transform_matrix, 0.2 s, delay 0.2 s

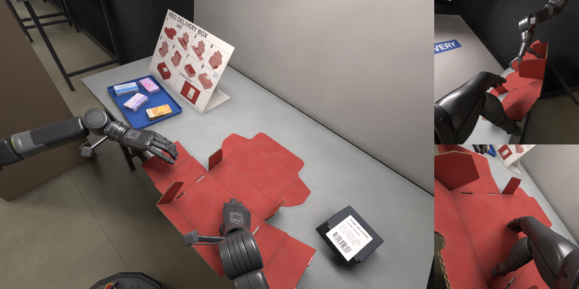R 497 -52 15, 3 1 -100, 80 60 3, 96, tips 15 -12 123, 21 106 124, 3 106 126, -13 107 122, -28 104 102. L 471 237 53, 29 -53 -80, -39 70 -60, 96, tips 13 17 121, 21 -106 124, 4 -106 125, -13 -107 122, -28 -104 102. Base. Camera 295 -118 635, 50 38 -78, 70 -70 11
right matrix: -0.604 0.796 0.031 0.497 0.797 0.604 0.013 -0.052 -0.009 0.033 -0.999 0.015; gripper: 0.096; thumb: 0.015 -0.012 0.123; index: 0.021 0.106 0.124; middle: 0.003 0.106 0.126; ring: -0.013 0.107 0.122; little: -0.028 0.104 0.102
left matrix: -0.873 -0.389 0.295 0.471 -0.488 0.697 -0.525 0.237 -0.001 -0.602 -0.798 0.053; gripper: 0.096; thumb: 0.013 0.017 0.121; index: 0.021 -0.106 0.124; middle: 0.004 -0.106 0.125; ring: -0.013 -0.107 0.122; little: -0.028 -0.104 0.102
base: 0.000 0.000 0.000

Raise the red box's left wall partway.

right matrix: -0.607 0.795 0.007 0.494 0.795 0.607 0.003 -0.053 -0.002 0.007 -1.000 0.007; gripper: 0.086; thumb: 0.015 -0.007 0.125; middle: 0.005 0.098 0.127
left matrix: -0.913 -0.360 0.191 0.472 -0.407 0.805 -0.432 0.172 0.002 -0.472 -0.882 0.135; thumb: 0.017 0.008 0.124
base: 0.000 0.000 -0.001
